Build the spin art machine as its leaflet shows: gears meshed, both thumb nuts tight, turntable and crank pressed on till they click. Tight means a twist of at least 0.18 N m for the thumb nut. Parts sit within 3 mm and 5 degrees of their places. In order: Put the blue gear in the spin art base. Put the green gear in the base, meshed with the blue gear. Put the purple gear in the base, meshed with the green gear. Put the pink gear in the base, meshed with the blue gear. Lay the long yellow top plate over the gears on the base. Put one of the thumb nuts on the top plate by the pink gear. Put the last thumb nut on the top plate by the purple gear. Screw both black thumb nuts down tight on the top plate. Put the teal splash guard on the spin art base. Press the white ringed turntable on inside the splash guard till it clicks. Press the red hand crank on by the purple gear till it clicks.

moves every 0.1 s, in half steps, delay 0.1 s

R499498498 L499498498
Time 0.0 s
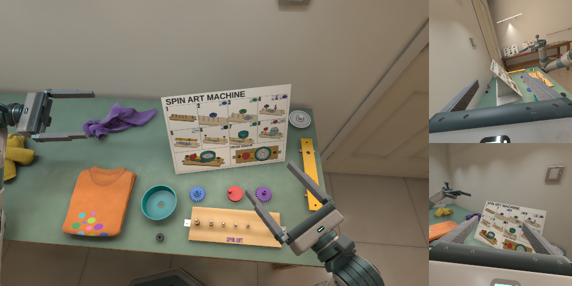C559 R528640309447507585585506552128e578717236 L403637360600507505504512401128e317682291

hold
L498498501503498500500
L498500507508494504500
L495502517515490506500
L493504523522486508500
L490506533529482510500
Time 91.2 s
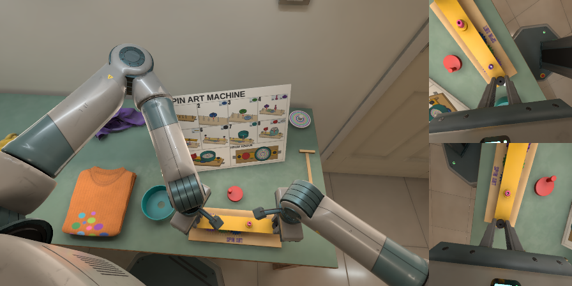C559 R541693288500600499503501600025e599621227 L478693294500600500450500413025e442603367

R497496500503638500500e495518494 L497498500500644500500e520448489
R497496500502640499500 L497498500500644500500
R497496500502640499500 L497498500500644500500
R497496500502640499500 L497498500500644500500e522448483
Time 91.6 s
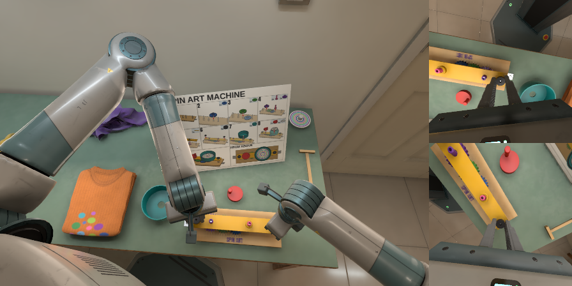C559 R541693288500600499578500562025e598625226 L478693294500600500401500487025e445594366

R497496500502640499500 L497498500500644500500
R497496500502640499500 L497498500500644500500
R497496500502638499500e493520498 L497498500500644500500e522448480
R498496501502638499500 L497498500500644500500
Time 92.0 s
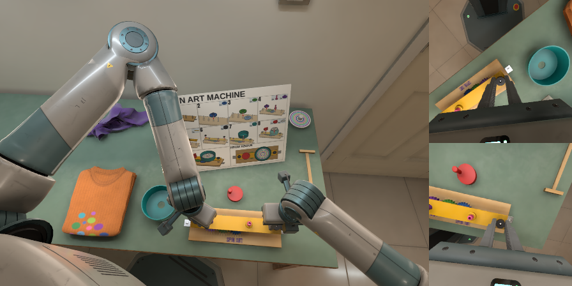C559 R541693288500600500599500488025e597629225 L478693294500600500422500562025e449586363

R498496501502638499500 L497498500500644500500
R498496501502640499500 L497498500500644500500e525448473
R498496501502640499500 L497498500500644500500
R497496500499640498500 L497498500500644500500
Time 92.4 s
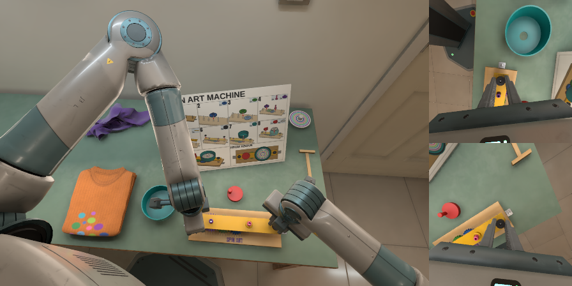C559 R541693288500600500563500422025e596633224 L478693294500600500491500600025e452578359

R497496500499640498500e490522500 L497496500500644500500e524446466
R497496500500640500500 L497496500500644500500
R499496498500640500500 L497496500500646500500e531442455
R499496498500616500500 L497496500500620500500
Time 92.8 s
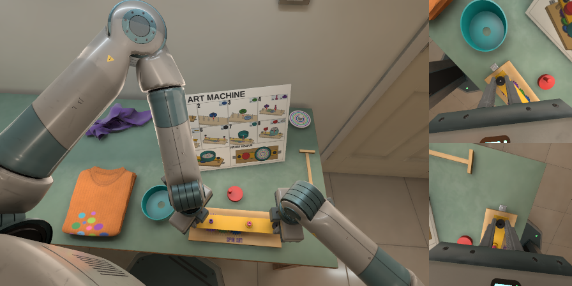C559 R541693288500600500489500401025e594637224 L478693294500600500566500575025e457570354

R499496498500574500500 L497496500500578500500
hold
hold
hold
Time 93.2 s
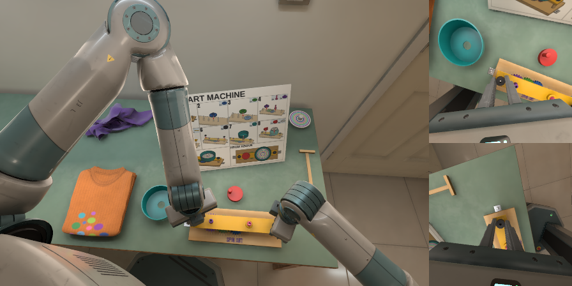C559 R541693288500600500450500413025e593640223 L478693294500600500592500540025e460564349

hold
R497496500499500498515 L497496500500500500514
R497496500499500498510 L497496500500500500510
hold
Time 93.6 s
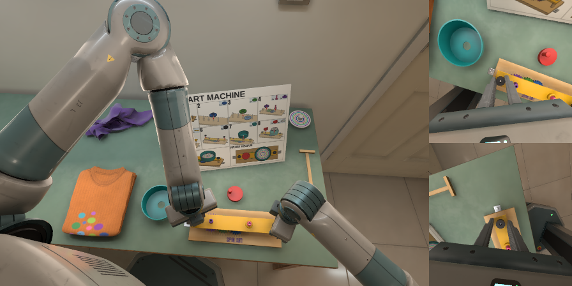C559 R541693288500600500449500414036e593640223 L478693294500600500592500539037e460564349

R497498500500500500500
R497498500500498500500 L499500498500498500500
R499500498500486500500 L499500498500486500500
R497500500500468500500 L499502498500468500500
R497500500500434500500 L497500500500432500500
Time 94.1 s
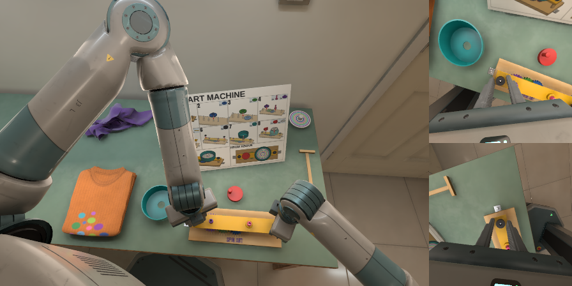C559 R541693288500600500451500413035e593640224 L478693294500600500591500541035e460564349

R497498500500402500500 L497500500500398500500e480538529
R499498498500378500500 L497500500500374500500
R499498498500368500500e512468503 L497500500502364499500
R499498498500364500500 L496500498500360500500
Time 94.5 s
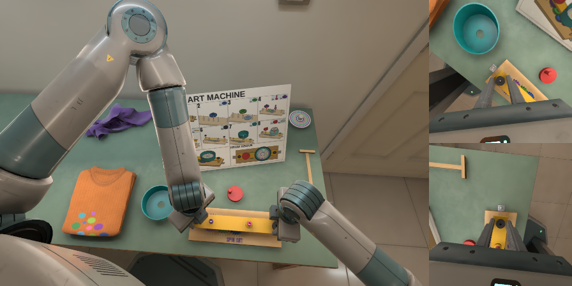C559 R541693288500600500494500400035e594638224 L478693294500600500562500578035e457569354

R498498501500364500500 L496498498500360500500e472552532
R497498500500364500500 L497498500500358500500
R497498500500364500500 L497498500502358499500e475548527
R497498500500364500500 L499500498502358499500
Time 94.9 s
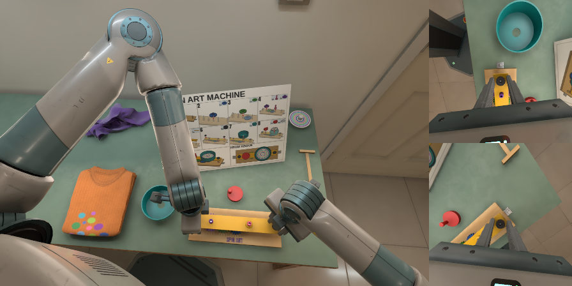C559 R541693288500600500565500424035e596633225 L478693294500600500489500599035e453578359

R497496500500364500500 L499500498502360499500e477546523
R497498500500364500500 L497500500500360500500
R499496498500364500500 L497498500500360500500
R499498498500364500500e507474505 L497498500500358500500e475548520
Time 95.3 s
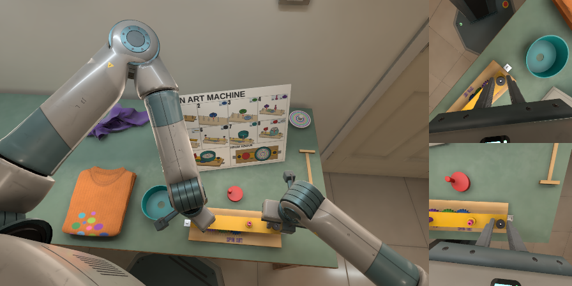C559 R541693288500600500600500490035e597629225 L478693294500600500421500562035e449586363

R497496500500364500500 L499498498502358499500
R497498500500364500500 L499500498502358499500
R497498500499364498500 L497500500502360499500e477550513
R497498500499364498500e506476508 L497500500500360497500
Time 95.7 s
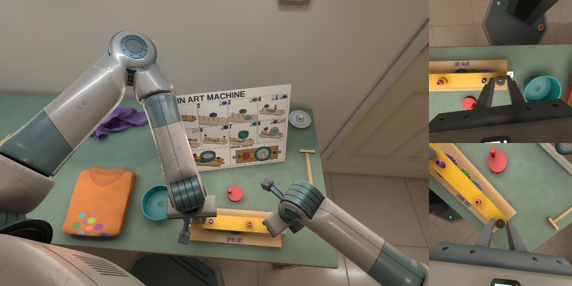C559 R541693288500600500584500554035e598625226 L478693294499600500400499497035e446594365

R499498498499364498500 L497498500502360499500
R499496498500364500500 L497498500500358500500e477546510
R499498498500364500500 L499500498500358500500
R499498498498364501500 L497500500500358500500
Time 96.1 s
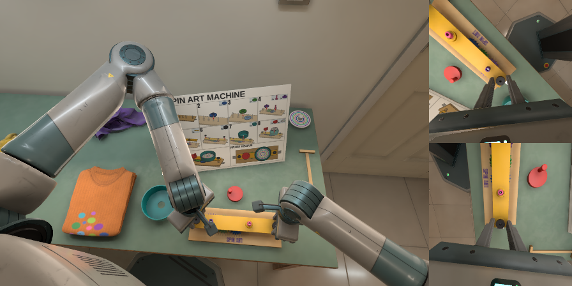C559 R541693288501600500514500599035e599622227 L478693294500600500439500420035e443602367

R498498501500364500500 L499498498502358499500e479550506
R497498500499364498500 L497498500502358499500
R497498500499364498500 L499498498502360499500e483548501
R497498500499364498500 L499500498502360499500
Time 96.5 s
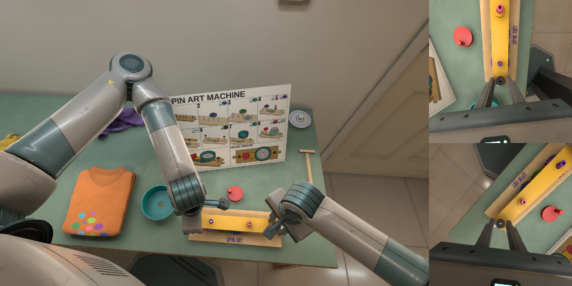C559 R541693288500600500450500586035e599619227 L478693294499600500505500400035e440610368

R497498500500364500500e503474510 L497500500502360499500e483546498
R497498500500364500500 L497500500500358500500
R497496500500364500500 L497498500500358500500
R497498500500364500500 L497498500500358500500e484550492
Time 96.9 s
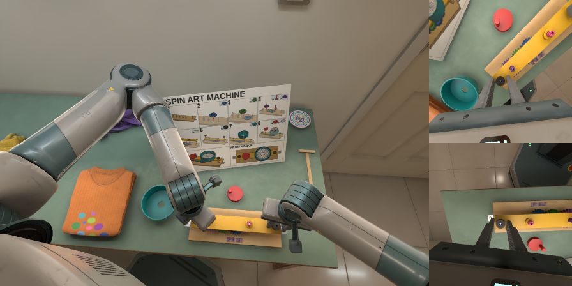C559 R541693288500600500402500518035e600615229 L478693294500600500581500441035e437618367

R499498498499370498500 L497498500502366499500
R499498498499406498500 L497500500502404499500
L499500498500446500500
R497498500500480500500
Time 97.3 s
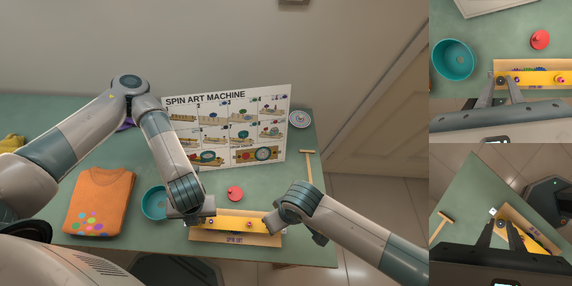C559 R541693288500600500414500449035e600612229 L478693294500600500599500510035e434626366

R497498500500494500465 L499498498500494500465
hold
hold
hold
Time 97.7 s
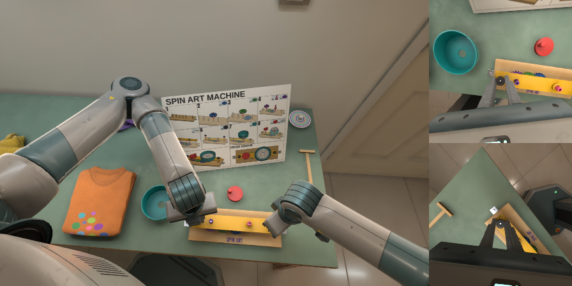C559 R541693288500600500419500442025e600612230 L478693294500600500598500520025e434627366

R499498498500508500500 L497498500500508500500
R499498498500544500500 L497498500500546500500e504478505
R499498498500586500500 L497498500500588500500
R499498498500618500500 L497498500500622500500e513450507
R499498498500632500500 L497498500500638500500
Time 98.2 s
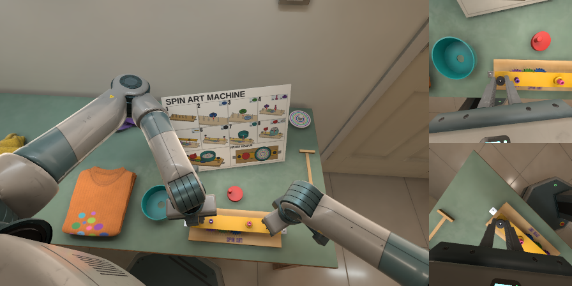C559 R541693288500600500409500458024e600613229 L478693294500600500600500500024e435625366

R497498500500638500500e498516497 L497498500500642500500e517448505
R497498500500640500500 L497498500500644500500
R497498500500640500500 L497498500500644500500e515446503
R497498500500638500500 L497498500500644500500
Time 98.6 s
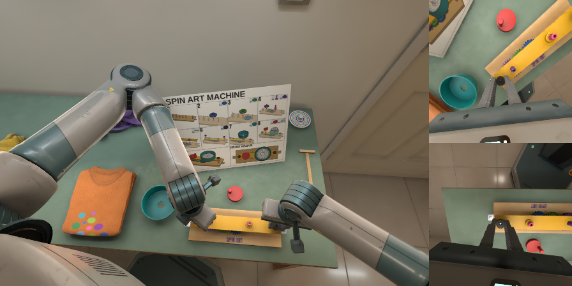C559 R541693288500600500405500532024e600616229 L478693294500600500571500430024e438617367

R497498500502638499500 L497498500500644500500e516446500
R497498500502640499500 L499498498500644500500
R497498500502640499500 L499498498500644500500e516444500
R497498500503640500500 L499498498498644501500
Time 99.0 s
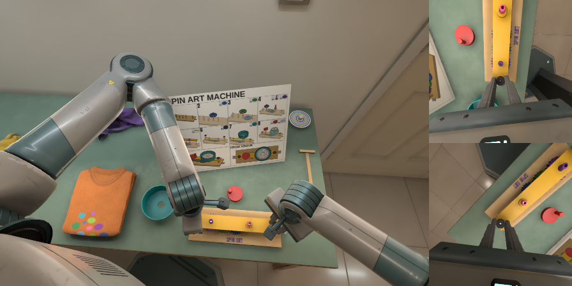C559 R541693288500600500447501584024e599619228 L478693294500600500508500400024e441608367

R497498500503638500500e498516494 L499498498498644501500
R497498500503638500500 L499498498498644501500
R497498500503640500500 L499498498498646501500e517448492
R497498500502640499500 L499498498498646501500
